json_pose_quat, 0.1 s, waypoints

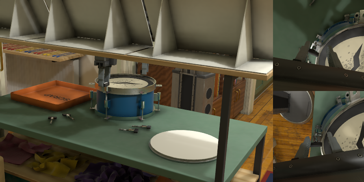R 327 6 979, 1 0 -100, 87 50 1, 46. L 613 18 977, 10 2 -99, -94 -34 -10, 46. Base. Camera 1732 1102 1386, -75 -61 -27, -64 77 3
{"right": {"position": [0.327, 0.006, 0.979], "rotation": [0.002, 0.502, 0.865, 0.003], "gripper": 0.046}, "left": {"position": [0.613, 0.018, 0.977], "rotation": [0.035, -0.818, 0.573, -0.035], "gripper": 0.046}, "base": [0.000, 0.000, 0.000]}

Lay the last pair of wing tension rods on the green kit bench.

{"right": {"position": [0.322, -0.006, 0.978], "rotation": [-0.121, 0.497, 0.856, 0.073]}, "left": {"position": [0.620, 0.031, 0.974], "rotation": [-0.058, -0.809, 0.569, -0.138]}, "base": [0.000, 0.000, -0.001]}
